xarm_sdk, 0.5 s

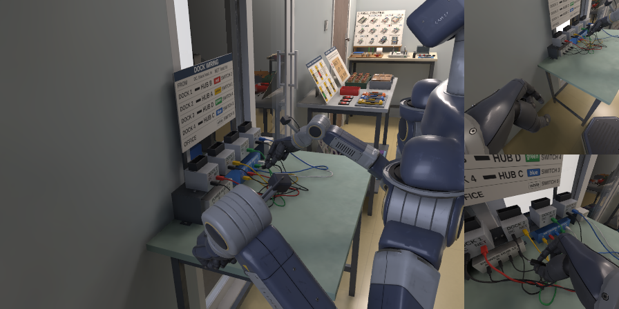R 561 -375 154, 46 39 -80, 64 -77 -1, 0, tips 17 36 124, 16 57 126, 6 45 63, -10 43 56, -22 42 51. L 363 302 273, -15 -34 -93, -91 42 -1, 15, tips 15 -26 124, 15 -68 126, 6 -43 74, -10 -40 66, -21 -39 59. Base. Camera 115 797 714, 42 -83 -38, -90 -43 -6
right.set_servo_cartesian([561.4, -374.6, 154.3, -179.5, -36.8, 39.3])
right.set_gripper_position(0)
right.move_thumb(16.8, 36.2, 124.1)
right.move_index(15.8, 57.3, 125.7)
right.move_middle(6.3, 45.1, 62.8)
right.move_ring(-10.3, 42.8, 55.8)
right.move_little(-21.8, 41.6, 51.0)
left.set_servo_cartesian([363.2, 301.5, 273.3, -179.6, -22.0, -115.0])
left.set_gripper_position(129)
left.move_thumb(14.9, -26.1, 124.1)
left.move_index(15.1, -68.2, 125.8)
left.move_middle(6.2, -43.3, 73.8)
left.move_ring(-9.8, -40.1, 66.2)
left.move_little(-21.1, -38.7, 59.3)
base.move(0.0, 0.0, 0.0)

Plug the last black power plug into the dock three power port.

right.set_servo_cartesian([622.8, -464.3, 149.0, -179.9, -34.8, 9.3])
right.move_thumb(20.1, 64.2, 112.1)
right.move_index(21.9, 30.1, 112.6)
right.move_middle(6.2, 45.1, 62.8)
right.move_ring(-10.6, 42.9, 55.7)
right.move_little(-21.1, 40.7, 51.7)
left.set_servo_cartesian([363.1, 301.8, 273.3, -179.6, -22.0, -115.0])
left.set_gripper_position(128)
left.move_thumb(14.3, -26.3, 124.2)
left.move_index(15.1, -67.7, 126.0)
left.move_middle(6.5, -43.6, 73.7)
left.move_ring(-9.9, -40.1, 65.7)
left.move_little(-20.9, -38.6, 59.2)
base.move(0.2, 0.0, 0.0)
